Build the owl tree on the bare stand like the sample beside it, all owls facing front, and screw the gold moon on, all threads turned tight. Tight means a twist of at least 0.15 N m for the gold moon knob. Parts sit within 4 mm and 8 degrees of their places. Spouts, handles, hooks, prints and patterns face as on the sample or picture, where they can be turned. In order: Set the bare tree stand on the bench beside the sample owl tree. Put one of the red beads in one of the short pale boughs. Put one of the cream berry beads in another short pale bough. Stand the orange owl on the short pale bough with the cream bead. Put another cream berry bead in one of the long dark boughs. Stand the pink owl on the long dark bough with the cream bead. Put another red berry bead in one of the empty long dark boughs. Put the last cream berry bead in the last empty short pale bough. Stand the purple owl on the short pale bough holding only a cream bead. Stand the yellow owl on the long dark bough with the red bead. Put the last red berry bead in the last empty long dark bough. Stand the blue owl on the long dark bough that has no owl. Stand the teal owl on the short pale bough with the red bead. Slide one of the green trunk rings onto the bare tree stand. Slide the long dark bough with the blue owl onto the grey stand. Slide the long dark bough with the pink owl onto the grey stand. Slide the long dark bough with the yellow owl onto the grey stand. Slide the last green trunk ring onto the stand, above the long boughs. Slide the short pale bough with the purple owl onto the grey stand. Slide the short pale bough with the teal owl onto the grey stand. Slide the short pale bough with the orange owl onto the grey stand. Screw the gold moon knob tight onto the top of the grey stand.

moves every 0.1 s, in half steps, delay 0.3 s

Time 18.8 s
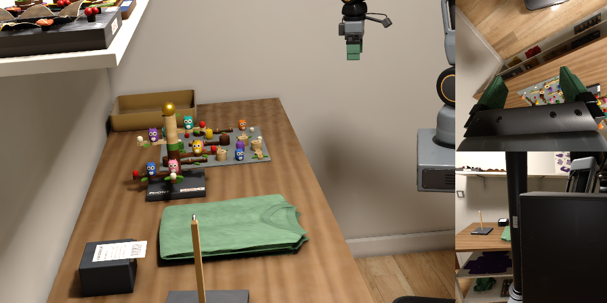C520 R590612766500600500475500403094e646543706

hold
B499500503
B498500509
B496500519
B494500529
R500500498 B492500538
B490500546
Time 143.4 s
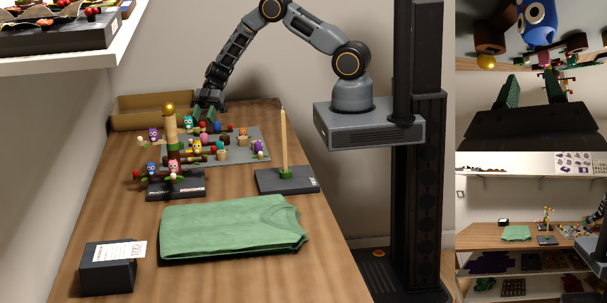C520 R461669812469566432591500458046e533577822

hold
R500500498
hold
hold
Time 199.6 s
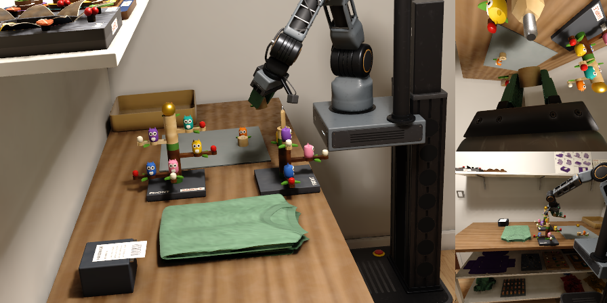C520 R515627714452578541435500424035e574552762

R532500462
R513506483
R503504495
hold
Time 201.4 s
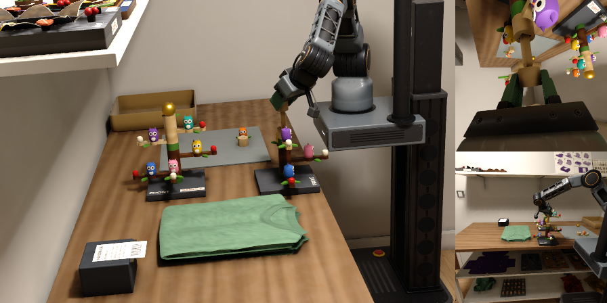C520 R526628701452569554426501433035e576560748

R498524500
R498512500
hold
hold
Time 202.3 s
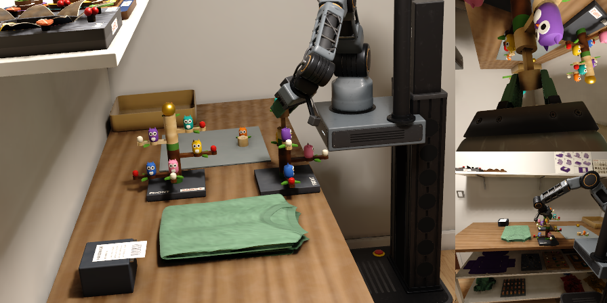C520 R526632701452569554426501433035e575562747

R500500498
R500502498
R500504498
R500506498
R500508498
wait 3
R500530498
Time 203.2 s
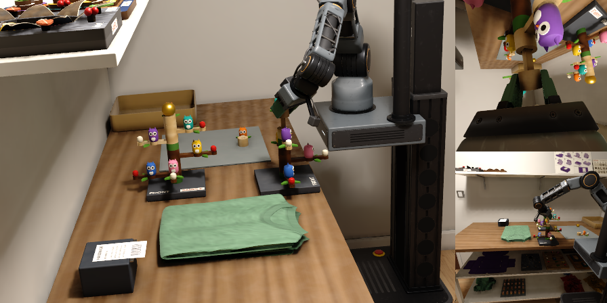C520 R526633701452568555425500433035e575562746

R500552498
R498548500
R498528500
hold
R498506500
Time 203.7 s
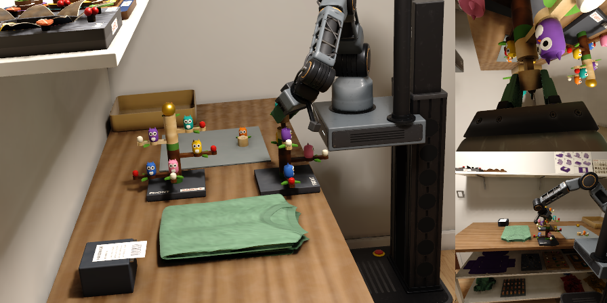C520 R526639701451568554426500433035e574564744

hold
hold
R498504500498500500511
hold
R498504500500500498500
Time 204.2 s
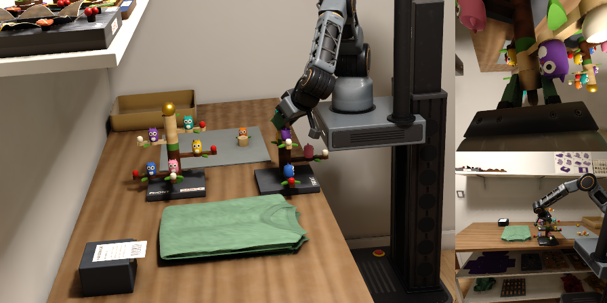C520 R526641701451568554426500433035e574565744

hold
hold
hold
hold
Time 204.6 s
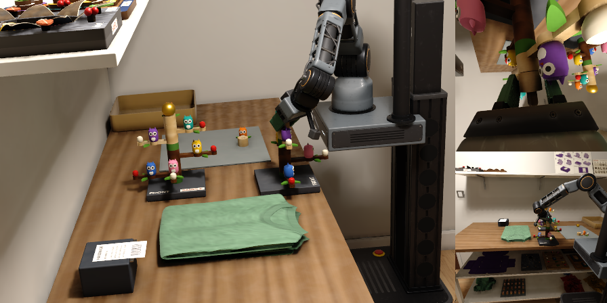C520 R526642701452569554426500433046e574565744

hold
R500462502
R498426511
R486424547498508498500
R474444582493518495500
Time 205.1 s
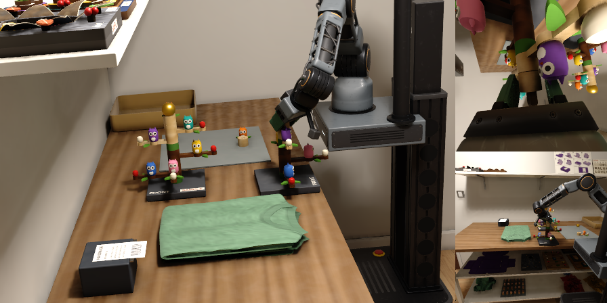C520 R526641701452569554426501433046e574564745

R468478603486526488500
R468510614477530484500
R466528616470534483500
R468532612471538485500
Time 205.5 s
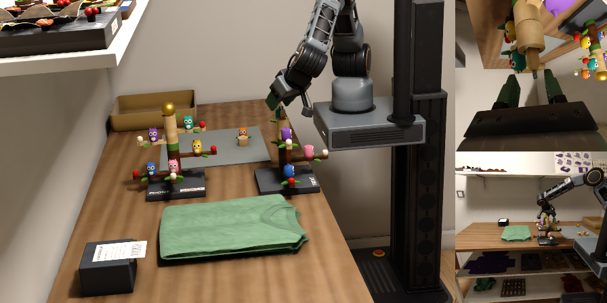C520 R522627713459573555420500440046e574554759

R466532612480540491500
R462530615493542497500
R460528617513542502500
R460528617527542503500
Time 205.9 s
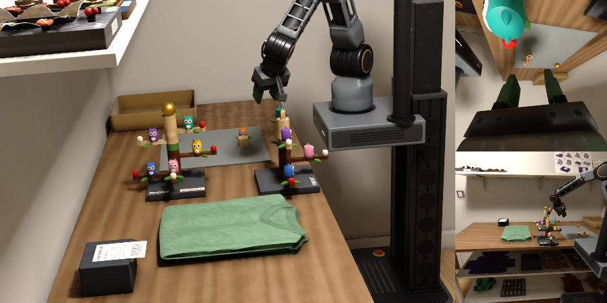C520 R515633739482587546407500464046e572548773

R460530617533540504500
R460534615533536502500
R462552605528532499500
R467574585520528498500
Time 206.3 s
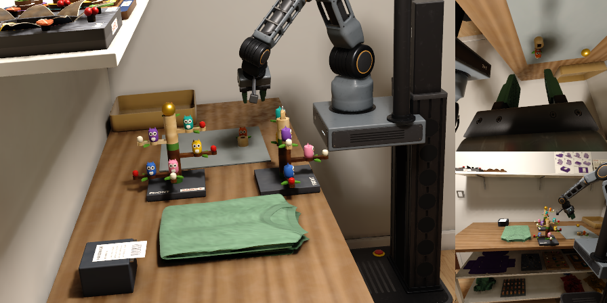C520 R506639765498581558400501495046e563551776

R478598559512520500500
R488612535506512501500
R494596513
R496566501500500500500
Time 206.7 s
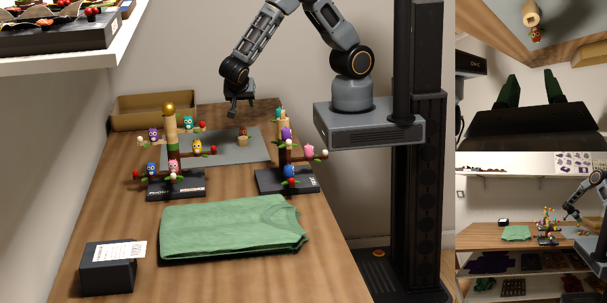C520 R499653786514570570402500519046e546561776

R500532498500500500500
R500510500
hold
hold
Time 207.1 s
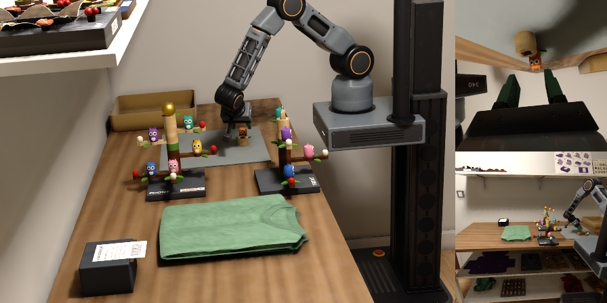C520 R498671789517569571403500523046e537569773

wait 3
R500526500
R500552500
R500552498
R500536500500500500480
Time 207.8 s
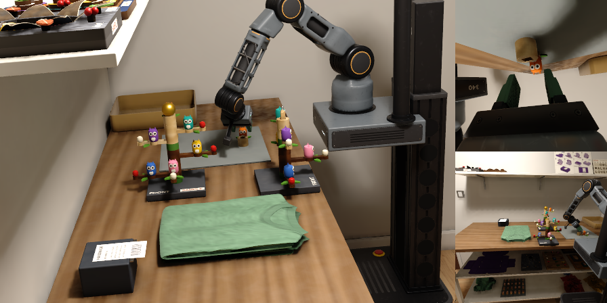C520 R498672789516569571403500523046e536571773

R500520500
R498508500
R500502500
hold
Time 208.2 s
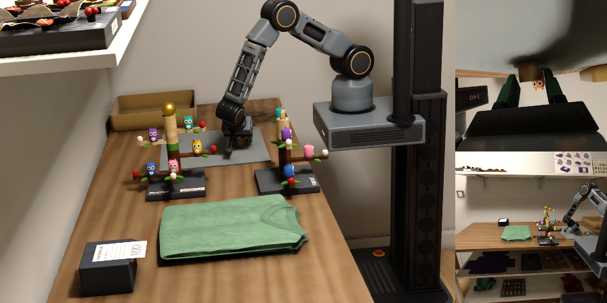C520 R498681789517569571403500523046e533576771

R500500500
hold
hold
R502466498500498500500
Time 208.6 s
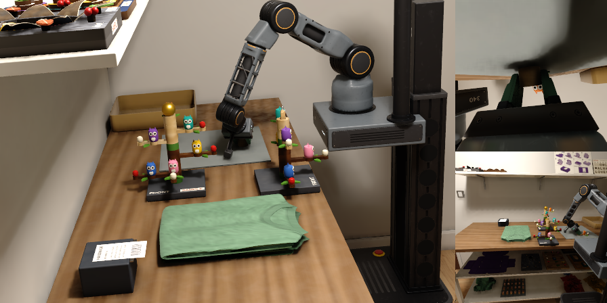C520 R498682789517569571403500523034e532577771

R502430491498494500500
R507408472490482502500
R514404453484470503500
R520412433478460500500
R524422418471452499500
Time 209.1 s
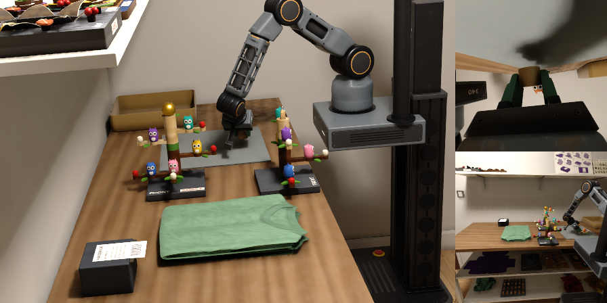C520 R498669786511571569401500516034e540567773

R525428412473448497500
R526430410477444494500
R526428410485440495500
R527428412496438499500
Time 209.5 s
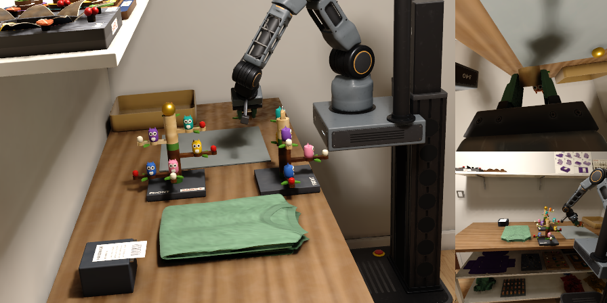C520 R504651769489583555402500481034e561552775

R526434410509438504500
R527440404516438511500
R528448399517438517500
R530456395516440521500
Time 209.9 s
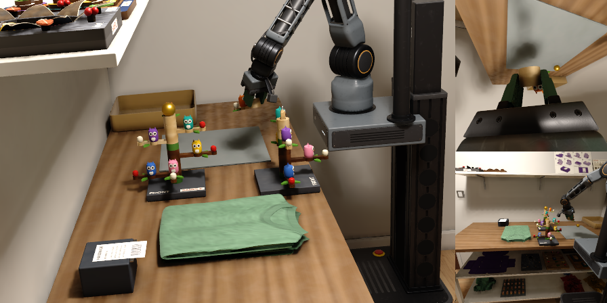C520 R510636749467585542421500438034e575546778

R533464390512444520500
R534470388507448517500
R534472388504454511500
R533476394501460508500
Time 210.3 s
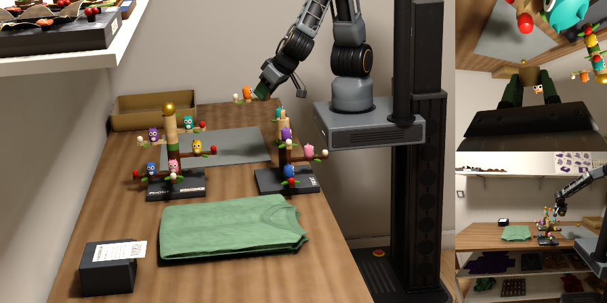C520 R517626726439574530456500410034e581546775

R527490416499472504500
R520500443498484500500
R509504472
R501502492
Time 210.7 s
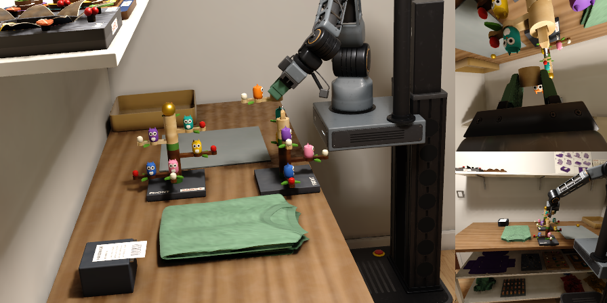C520 R524621704428569512484500401034e584547769

R498502500500500500500
hold
hold
hold
hold
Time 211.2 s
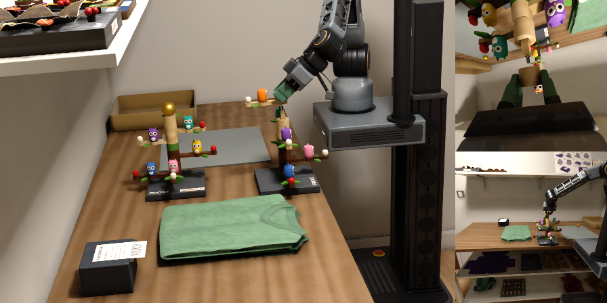C520 R525622700428569509487500401034e583548767

R504508499
R506518499500498500500
R504524499
R502524500
R500524500
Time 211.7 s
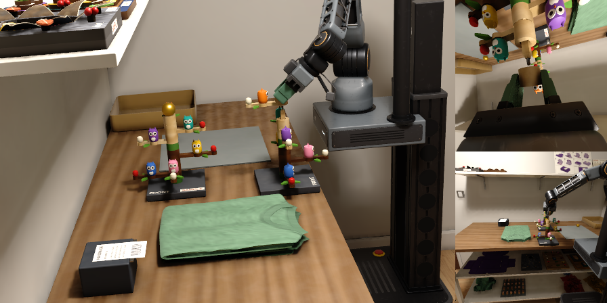C520 R526623700428569509488500401034e583548767

R500524500
R500524500
R500522500
R500520500
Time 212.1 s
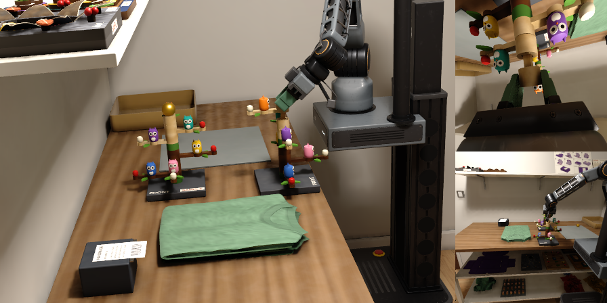C520 R526628700428569509488500401034e583549765

R500516502
R500508500
R500504500
hold
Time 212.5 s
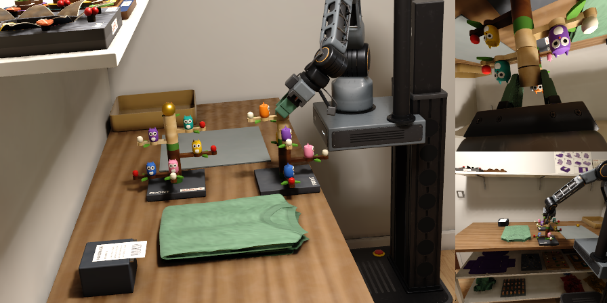C520 R526633700428569509488500401034e582550762

hold
R500504500500500500512
hold
hold
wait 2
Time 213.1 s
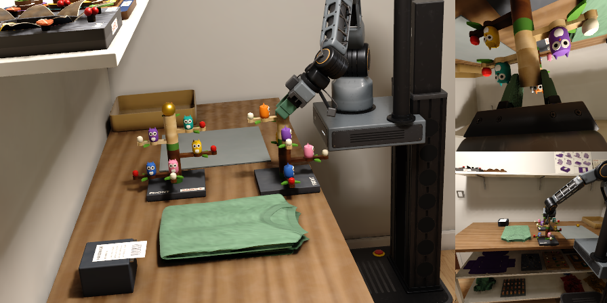C520 R526633700428568509488500401034e582551762

hold
hold
hold
R499464508
R494434521500500498500
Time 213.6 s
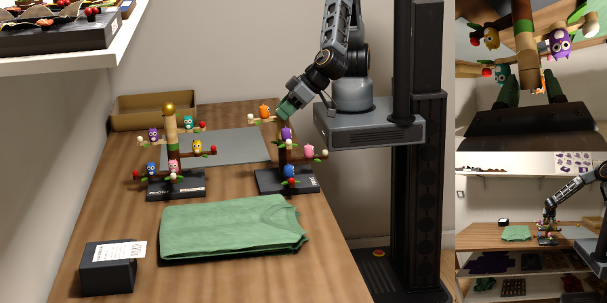C520 R526634700428569509488500401046e582551762

R467444555499502496500
R439478586501504492506
R425506599500508488500
R425520599497508486500
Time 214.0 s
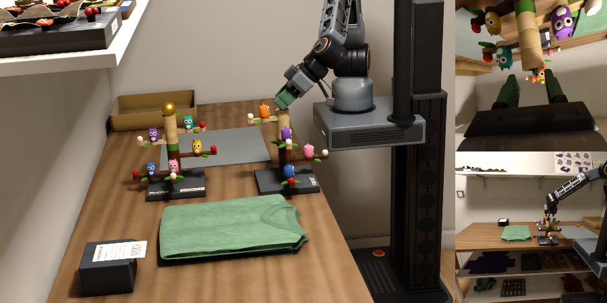C520 R523624705429570509488500401046e583547770

R426530597497510484500
R426536597497510482500
R426538597496512480500
R426540597494512479500
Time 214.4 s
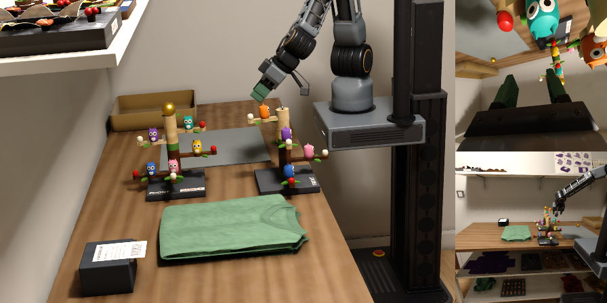C520 R506628727437577512482500402052e581545780

R426542595494512479500
R426544593494512479500
R427546591494514477500
R427546591494514477500
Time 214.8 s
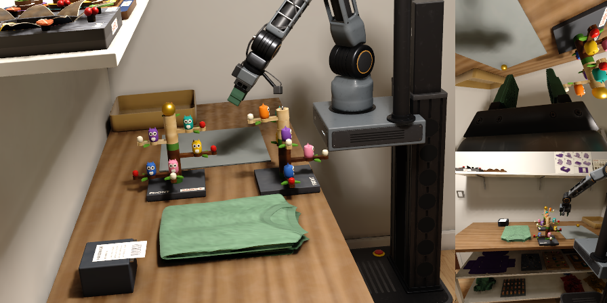C520 R490636748452586513473500404052e572546782

R425548589492512477500
R425552589490512477500
R427554589490514479500
R426554587492512479500
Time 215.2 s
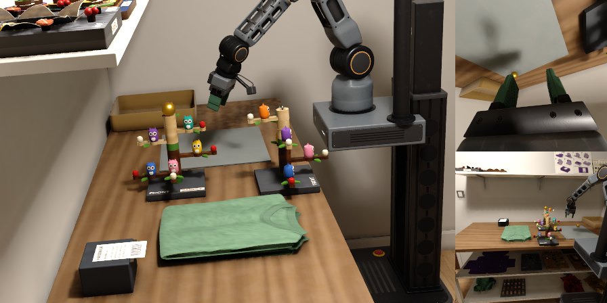C520 R474646768469594512464500407052e556552784

R426552585492512481500
R426554585490512481500
R426554585491510483500
R428552582492508487500
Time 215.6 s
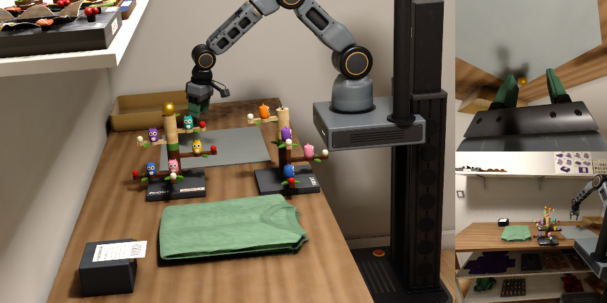C520 R458658787485599508455500411052e537565791

R434548575494508489500
R443542565496506491500
R458530546497504494500
R474518527
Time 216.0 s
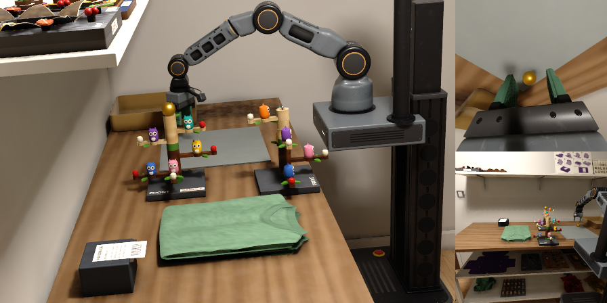C520 R442669805497600502449500414052e522587800

R490508512
hold
hold
hold
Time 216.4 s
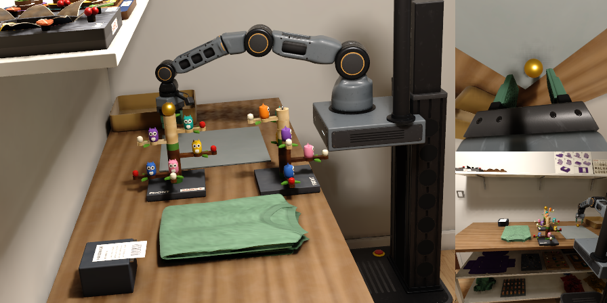C520 R436674813500600500447500415052e517601804

hold
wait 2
R495528495
R494552491
R497552492
